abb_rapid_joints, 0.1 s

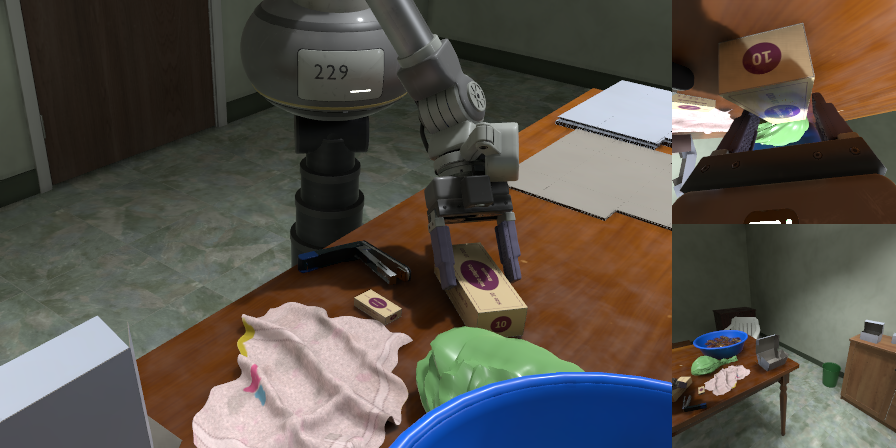R joints 14 78 35 100 24 -43 -50, 625 124 39, 69 7 -72, -10 100 0, 72. Torso joints 216. Camera 1386 -138 539, -87 10 -48, 10 100 2
MoveAbsJ [14.0,78.2,34.6,99.5,24.5,-43.3,-50.1], vmax, fine, tool0;
g_MoveTo 71.5;
Set_torso [216.1];

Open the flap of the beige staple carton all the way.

MoveAbsJ [13.9,78.3,34.5,99.4,24.4,-43.2,-50.0], vmax, fine, tool0;
g_MoveTo 63.5;
